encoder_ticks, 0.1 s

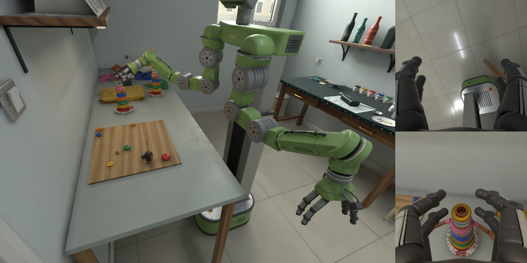R joints 48 -1 75 44 79 -91 67, 611 -492 252, 89 16 -42, 18 -98 0, 48, tips 18 -32 147, 18 32 146, -18 32 146, -18 -32 146. L joints 96 -13 87 45 53 -138 115, 29 659 124, -2 19 -98, 93 -36 -9, 126, tips 18 74 147, 18 -74 147, -18 -74 147, -18 74 147. Torso joints 644. Base. Camera 556 833 664, -31 -77 -56, -94 35 4
2590,2032,2901,2550,2949,1008,2807,48,18,-32,147,18,32,146,-18,32,146,-18,-32,146,3144,1895,3043,2559,2647,473,3357,126,18,74,147,18,-74,147,-18,-74,147,-18,74,147,644,0,0,2048

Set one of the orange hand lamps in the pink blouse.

2591,2032,2903,2550,2951,1005,2810,49,18,-33,147,18,33,146,-18,34,146,-18,-33,146,3144,1895,3043,2559,2647,473,3357,126,18,74,147,18,-74,147,-18,-74,147,-18,74,147,644,0,0,2048
